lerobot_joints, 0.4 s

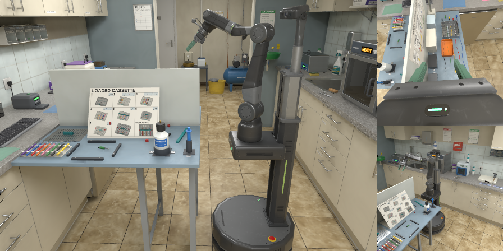R joints 39 2 66 26 77 143, 430 -257 1365, 69 0 -73, -1 -100 0, 70. Torso joints 455. Base. Camera 381 1558 1555, 3 -93 -37, -100 -2 -2
{"j1.pos": 39.5, "j2.pos": 2.0, "j3.pos": 66.0, "j4.pos": 26.4, "j5.pos": 77.1, "j6.pos": 143.2, "grip.pos": 64, "t1.pos": 455.1, "forward.pos": 0.0, "left.pos": 0.0, "turn_left.pos": 0.0}

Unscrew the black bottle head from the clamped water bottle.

{"j1.pos": 39.5, "j2.pos": 2.0, "j3.pos": 66.1, "j4.pos": 26.4, "j5.pos": 77.1, "j6.pos": 143.2, "grip.pos": 64, "t1.pos": 455.1, "forward.pos": 27.4, "left.pos": -58.3, "turn_left.pos": 6.0}
